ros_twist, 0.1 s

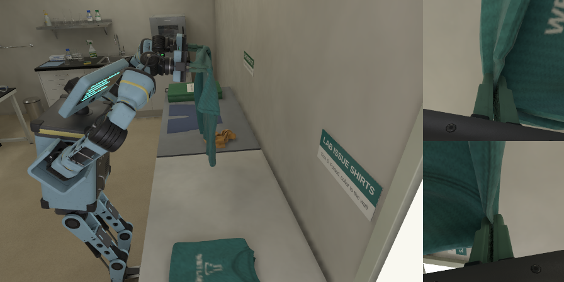R 614 -155 767, 99 0 -14, 13 26 96, 3. L 616 236 770, 99 -1 -13, -13 17 -98, 4. Base. Camera 554 -1188 1042, 6 86 -50, 100 -9 -3

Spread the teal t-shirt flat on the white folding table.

right_twist: {linear: {x: 0.000, y: 0.000, z: 0.000}, angular: {x: 0.00, y: 0.00, z: 0.00}}
right_gripper: {position: 0.004}
left_twist: {linear: {x: 0.000, y: 0.000, z: 0.000}, angular: {x: 0.00, y: 0.00, z: 0.00}}
left_gripper: {position: 0.003}
cmd_vel: {linear: {x: 0.000, y: 0.000}, angular: {z: 0.00}}
